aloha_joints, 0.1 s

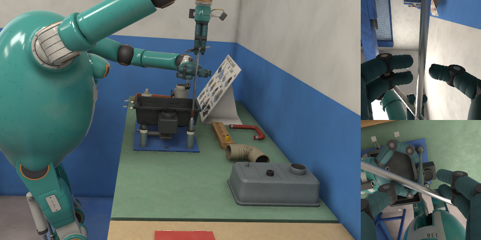R joints 123 54 -91 77 -60 97 -20, 490 -147 387, 0 0 -100, -37 -93 0, 43, tips 0 -31 146, 12 28 146, -12 31 147. L joints 72 28 -55 72 -27 48 6, 484 -149 292, -18 -98 0, 98 -18 -1, 18, tips 0 18 129, 12 -17 130, -12 -17 131. Torso joints 486. Base. Camera -34 -1387 572, 34 89 -32, 94 -33 7
[1.249, 0.491, -0.968, 1.258, -0.466, 0.841, 0.102, 0.14, 0.000, 0.018, 0.129, 0.012, -0.017, 0.130, -0.012, -0.017, 0.131, 2.148, 0.939, -1.580, 1.352, -1.049, 1.688, -0.341, 0.34, 0.000, -0.031, 0.146, 0.012, 0.028, 0.146, -0.012, 0.031, 0.147, 0.486, 0.000, 0.000, 0.000]

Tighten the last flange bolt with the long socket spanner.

[1.249, 0.491, -0.968, 1.257, -0.466, 0.841, 0.102, 0.14, 0.000, 0.018, 0.129, 0.012, -0.017, 0.130, -0.012, -0.017, 0.131, 2.150, 0.936, -1.582, 1.346, -1.048, 1.691, -0.328, 0.22, 0.000, -0.028, 0.145, 0.012, 0.028, 0.146, -0.012, 0.025, 0.146, 0.486, 0.000, 0.000, 0.000]
